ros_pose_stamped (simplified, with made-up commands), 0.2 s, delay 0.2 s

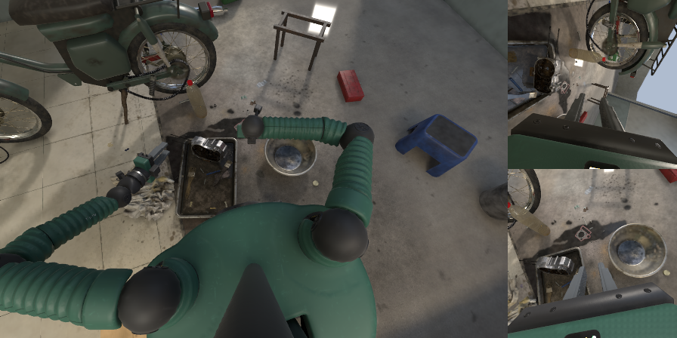R 536 -143 409, 41 -10 -91, -31 -95 -4, 27. L 567 224 429, 75 -53 -39, 32 -22 92, 34. Base. Head -17 69. Camera 86 -15 1206, 34 -11 -93, -29 -96 0
right_pose: {position: {x: 0.5359, y: -0.1433, z: 0.4089}, orientation: {x: 0.963, y: -0.158, z: 0.216, w: 0.016}}
right_gripper: {position: 0.0275}
left_pose: {position: {x: 0.5665, y: 0.2235, z: 0.4294}, orientation: {x: 0.739, y: 0.385, z: 0.253, w: 0.492}}
left_gripper: {position: 0.0338}
base: {forward: 0.0000, left: 0.0000, turn_left: 0.000}
head: {pan: -0.297, tilt: 1.200}

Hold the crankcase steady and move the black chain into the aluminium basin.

right_pose: {position: {x: 0.5363, y: -0.1429, z: 0.3826}, orientation: {x: 0.963, y: -0.158, z: 0.216, w: 0.016}}
left_pose: {position: {x: 0.5660, y: 0.2232, z: 0.4018}, orientation: {x: 0.739, y: 0.385, z: 0.253, w: 0.492}}
